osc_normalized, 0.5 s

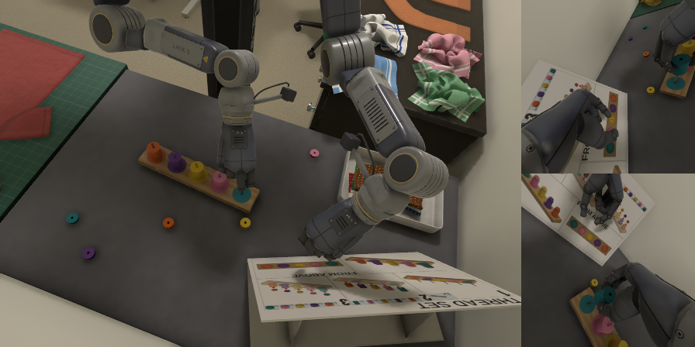R 476 142 114, 3 0 -100, 98 21 3, 23, tips 17 27 124, 25 64 125, 6 64 125, -10 43 56, -22 42 51. L 599 307 147, -11 2 -99, -64 76 8, 14, tips 15 -26 125, 15 -67 125, 6 -43 74, -10 -40 66, -21 -39 59. Base. Camera 819 173 740, -50 1 -87, -14 99 9

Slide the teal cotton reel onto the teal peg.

[0.012, 0.000, -0.048, 0.000, 0.000, 0.000, 0.84, 0.000, 0.000, 0.000, 0.000, 0.000, 0.000, 0.000, 0.000, 0.000, 0.000, 0.000, 0.000, 0.000, 0.000, 0.000, 0.000, 0.000, 0.000, 0.000, 0.000, 0.000, 0.71, 0.000, 0.000, 0.000, 0.000, 0.000, 0.000, 0.000, 0.000, 0.000, 0.000, 0.000, 0.000, 0.000, 0.000, 0.000, 0.000, 0.000, 0.000]
